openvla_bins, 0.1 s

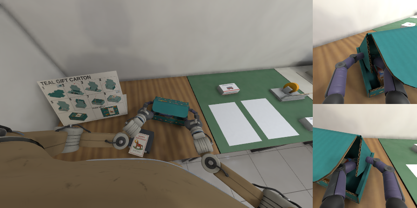R 192 36 650, -8 -66 75, 100 -8 4, 0, tips 0 -7 143, 0 8 143. L -11 -4 677, 46 -54 71, 88 39 -27, 0, tips 0 7 143, 0 -8 143. Base. Head 14 55. Camera 657, 0 -57 -82

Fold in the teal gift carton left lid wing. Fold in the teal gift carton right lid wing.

128 128 128 128 128 129 0 128 125 128 128 132 129 128 128 128 128 128 128 0 128 128 128 128 128 128 128 128 128 128 128
